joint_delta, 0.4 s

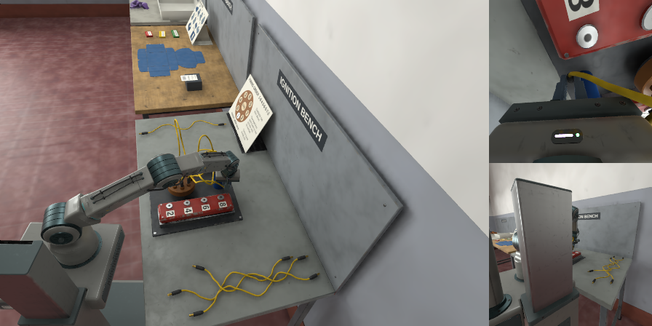R joints 75 61 29 69 -18 48 -52, 443 -550 89, 23 1 -97, -4 100 0, 14. Torso joints 563. Base. Camera -518 -511 1210, 70 -8 -71, -3 -100 9

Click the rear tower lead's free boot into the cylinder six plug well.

R472444425458526603663486 B500500500
